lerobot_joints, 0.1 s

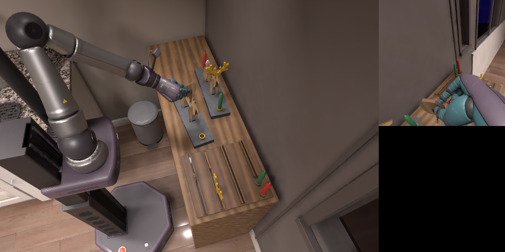R joints -95 31 -55 125 111 -29 10, 472 209 344, 66 32 -68, 44 -90 0, 0, tips 15 37 124, 17 53 125, 7 45 63, -10 42 56, -22 42 51. Torso joints 876. Base. Camera 364 -481 1142, 8 54 -84, 98 -21 -4
{"j1.pos": -94.6, "j2.pos": 31.0, "j3.pos": -54.6, "j4.pos": 124.7, "j5.pos": 111.4, "j6.pos": -29.3, "j7.pos": 10.1, "grip.pos": 0, "thumb_x.pos": 15.0, "thumb_y.pos": 37.1, "thumb_z.pos": 123.9, "index_x.pos": 16.7, "index_y.pos": 53.4, "index_z.pos": 125.2, "middle_x.pos": 6.6, "middle_y.pos": 44.6, "middle_z.pos": 63.3, "ring_x.pos": -10.0, "ring_y.pos": 42.0, "ring_z.pos": 56.1, "little_x.pos": -22.0, "little_y.pos": 42.2, "little_z.pos": 50.7, "t1.pos": 875.7, "forward.pos": 0.0, "left.pos": 0.0, "turn_left.pos": 0.0}

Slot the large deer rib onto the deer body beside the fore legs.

{"j1.pos": -89.2, "j2.pos": 38.5, "j3.pos": -42.9, "j4.pos": 111.7, "j5.pos": 128.9, "j6.pos": -42.1, "j7.pos": 4.4, "grip.pos": 0, "thumb_x.pos": 16.0, "thumb_y.pos": 44.5, "thumb_z.pos": 121.3, "index_x.pos": 18.1, "index_y.pos": 45.6, "index_z.pos": 122.3, "middle_x.pos": 6.6, "middle_y.pos": 44.6, "middle_z.pos": 63.2, "ring_x.pos": -10.5, "ring_y.pos": 41.4, "ring_z.pos": 56.8, "little_x.pos": -21.5, "little_y.pos": 41.7, "little_z.pos": 50.9, "t1.pos": 875.8, "forward.pos": 0.0, "left.pos": 0.2, "turn_left.pos": 0.0}
